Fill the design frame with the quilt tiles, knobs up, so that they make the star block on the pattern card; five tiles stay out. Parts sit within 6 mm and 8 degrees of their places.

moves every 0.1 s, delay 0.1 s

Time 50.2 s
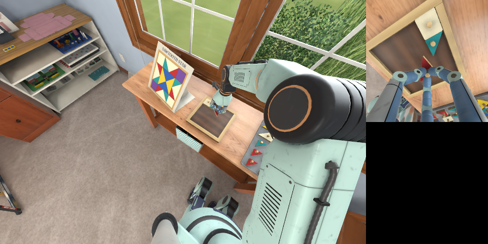C563 R546648351501600500599499485007t500490646i511506646m490506646e549543279

R478512521501508500500
R488514512501505500500
R495511505
R499507501
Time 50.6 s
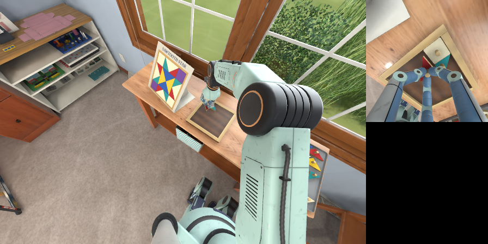C563 R537654359500600500597500474007t500490646i511506646m490506646e545550283

R501504499
R501502500
R500501500
hold
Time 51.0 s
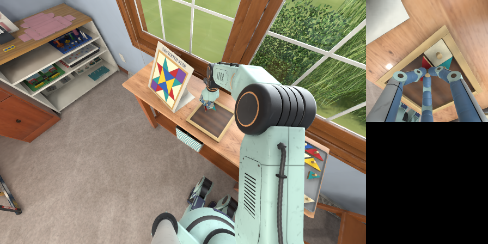C563 R537655359500600500597500474007t500490646i511506646m490506646e545551284

hold
hold
R500501500
R500502500
R500503500
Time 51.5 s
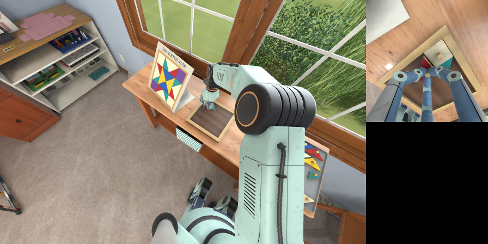C563 R537656359500600500597500474007t500490646i511506646m490506646e545551284

R500505500
R500505500
R500505501
R501504502
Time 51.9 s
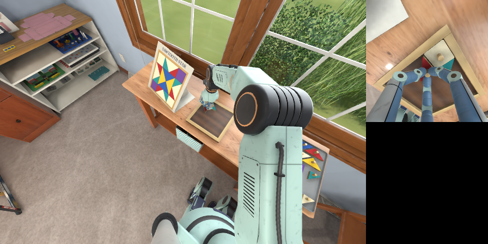C563 R537658359500600500597500474007t500490646i511506646m490506646e545552284

R501503502
R501503502t500503498i495498497m505497497
R500502501t500499500i499500500m501500500
Rt500498500i502501500m498501500
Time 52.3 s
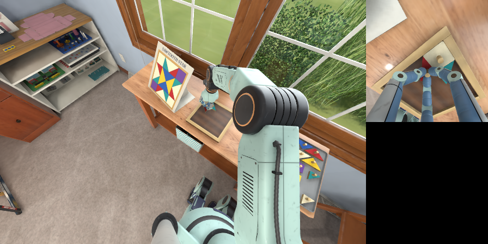C563 R538659360500600500597500474009t500489646i511506646m489507647e545554285

Rt500496500i504502500m496502500
Rt500493500i505503500m495503500
Rm496502500
Ri502501500m498501500
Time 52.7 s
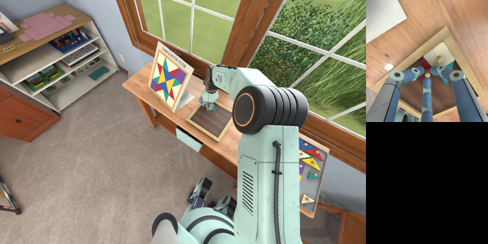C563 R537659360500600500597500474020t500482647i516509646m485509647e545554285

R500497500t500499500
R500490500
R501484499
R504481498
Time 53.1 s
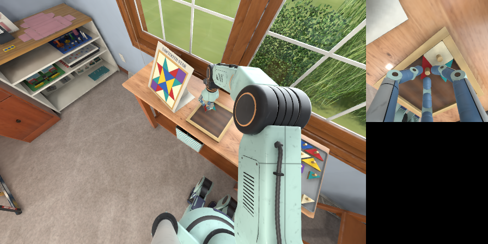C563 R538655360500600500597500475021t500481647i516509646m484509647e545551284

R512483494499499500500
R524489487499498500500
R536493480500497500500
R546497474500496500500
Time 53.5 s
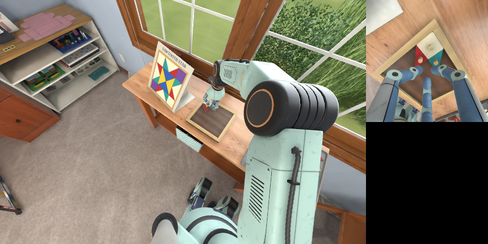C563 R548650354500600500597500477021t500481647i516509646m484509647e550544279

R551499472500496500500
R551500472500496500500
R552500471499496500500
R553499470499496500500
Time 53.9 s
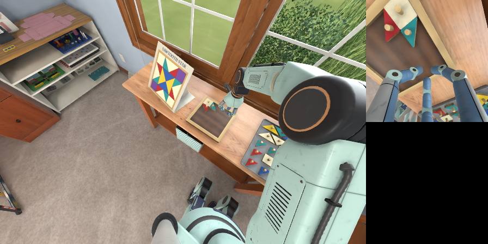C563 R570650342500600500599500483021t500481647i516509646m484509647e561537272

R553500470499495500500
R552500471500495500500
R552500471500496499500
R552499471499496499500
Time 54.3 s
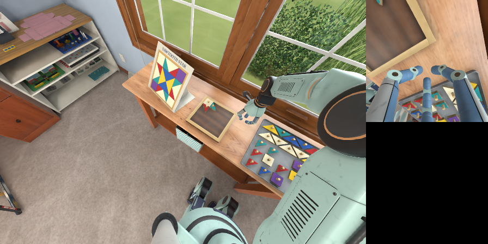C563 R594650330500600501600500490021t500481647i516509646m484509647e571533265

R553500470499496500500
R553500471500496500500
R552500471500496499500
R550500472499496499500
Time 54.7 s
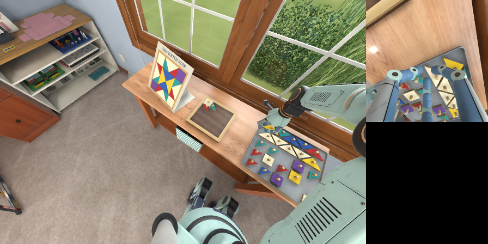C563 R617650317500600501600500497021t500481647i516509646m484509647e581533259

R546502474499496500500
R541506477500496500500
R531511482
R519513489500498499500
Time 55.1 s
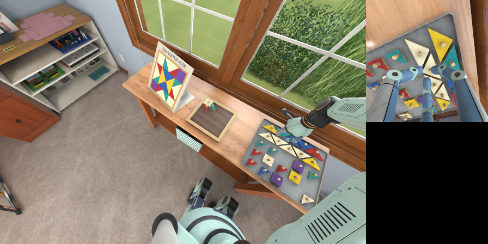C563 R635652307499600500600501502021t500481647i516509646m484509647e590536256

R510513495
R504509499
R501506500
hold
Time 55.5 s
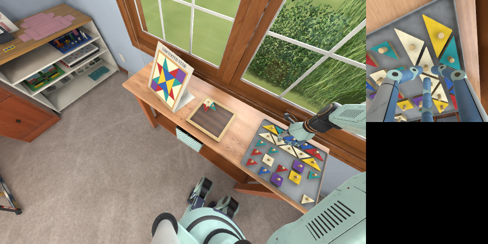C563 R638656306500600500600500503021t500481647i516509646m484509647e592539257

R499501500
hold
R500500500
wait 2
R499505499
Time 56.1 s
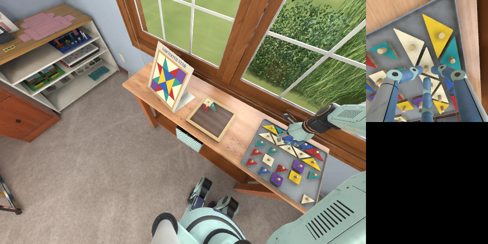C563 R638657306500600500600500503021t500481647i516509646m484509647e592539257

R499510498t500501500
R499510499t500504498i496498498m505497498
R499509499t500505500i496498500m504498500
R500506500m504498500
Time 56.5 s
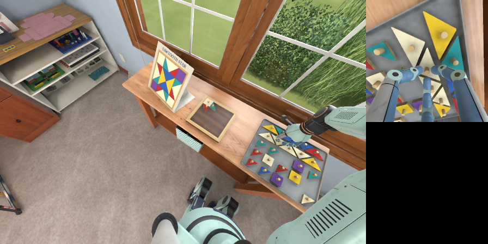C563 R637660305500600500600500503017t500484646i514508646m486508646e593541258

R500503500t500503501i498499501m503498501
Rt500504500i497498500m504498500
Rt500505500i496498500m504497500
Rt500501500i499500500m501499500
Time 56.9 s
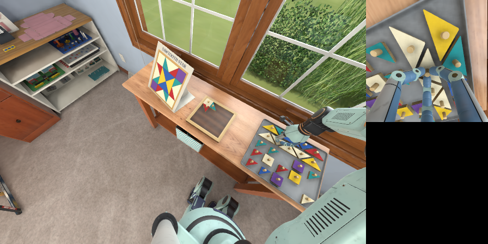C563 R637662305500600500600500503009t500488647i512507647m489506647e593541258

Rt500503498i495497497m505497497
R500499500t500506496i491495495m510494494
R500491500t500507496i491494495m510494494
R500481500i491495495
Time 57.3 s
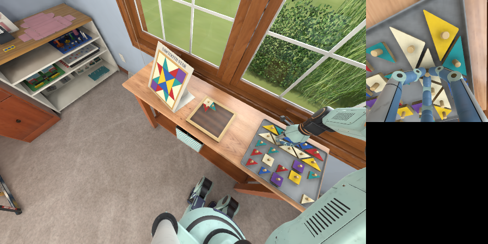C563 R637660305500600500600500503008t500489646i511506646m490505647e593540257

R498475502
R494474505
R482480513
R469488521
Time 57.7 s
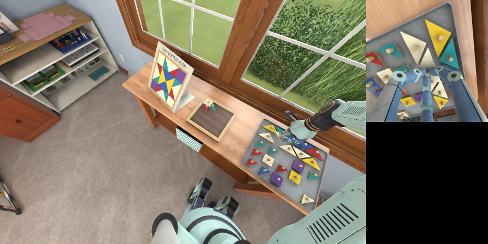C563 R633650308500600500600500503007t500489646i511506646m490505646e588535256

R457493529
R450498534
R446500537
R445500537
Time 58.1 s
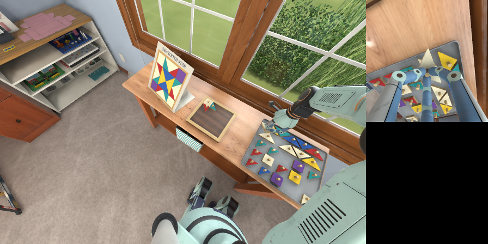C563 R612648322500600500600500503007t500489646i511506646m490505646e579533261

R446500536
R445500537
R446501537
R446500537
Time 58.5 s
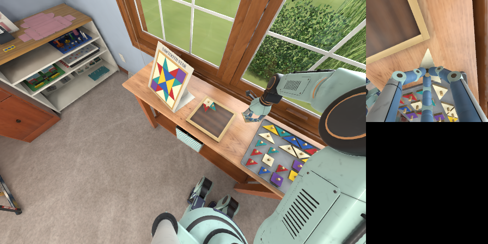C563 R588648338500600500600500503007t500489646i511506646m490505646e569536269

R446501537
R448501535
R454505532
R463509526
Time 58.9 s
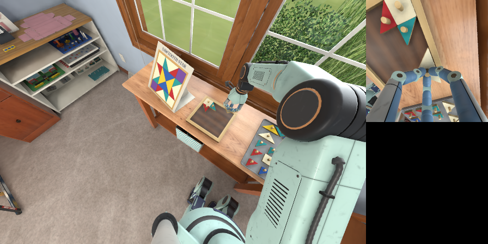C563 R565649353500600499600500503007t500489646i511506646m490505646e558544278

R474513517
R485514509
R494511504
R499508501
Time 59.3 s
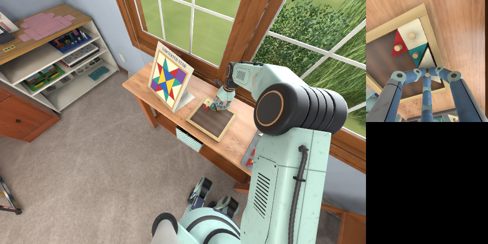C563 R557654358500600500600500503007t500489646i511506646m490505646e555550282

R501504500
hold
R500500500
hold
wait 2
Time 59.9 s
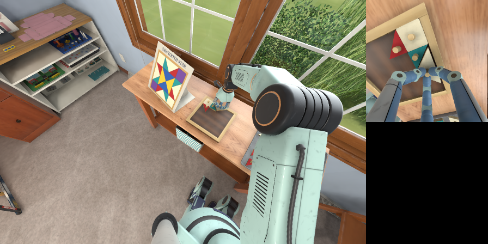C563 R557656358500600500600500503007t500489646i511506646m490505646e555550282

R500501500
R501502500500499500500
R501504500
R500505501
R499505502
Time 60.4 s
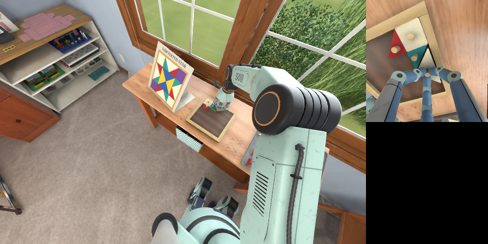C563 R558657358500600500600500504007t500489646i511506646m490505646e555551283

R499505502
R499504502
R499503502t500505498i494496496m507497496
R499502501t500502499i498499499m502499499
